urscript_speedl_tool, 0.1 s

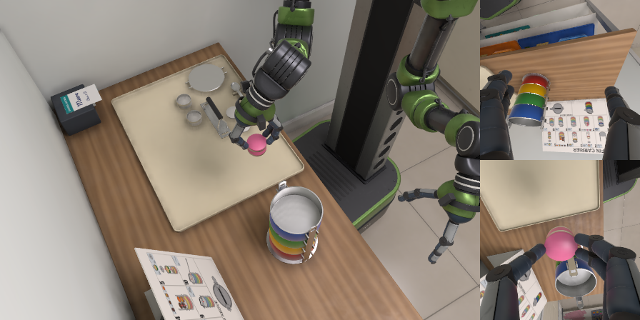R 3 874 604, 2 100 1, 93 -2 36, 41, tips 0 -29 146, 12 28 146, -12 29 146. L 364 936 404, -41 91 -8, 19 0 -98, 126, tips 0 75 145, 12 -74 147, -12 -74 147. Base. Camera 1139, -3 85 53, 100 4 0

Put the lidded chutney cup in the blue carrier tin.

speedl(in_tool([-0.231, 0.033, -0.043, 0.01, 0.00, -0.50]), a=5) # right
rq_move(203) # right
set_thumb([0.000, 0.000, 0.000]) # right
set_index([0.000, 0.000, 0.000]) # right
set_middle([0.000, 0.000, 0.000]) # right
speedl(in_tool([0.000, 0.000, 0.000, 0.00, 0.00, 0.00]), a=5) # left
rq_move(0) # left
set_thumb([0.000, 0.000, 0.000]) # left
set_index([0.000, 0.000, 0.000]) # left
set_middle([0.000, 0.000, 0.000]) # left
set_base([0.000, 0.000, 0.00])
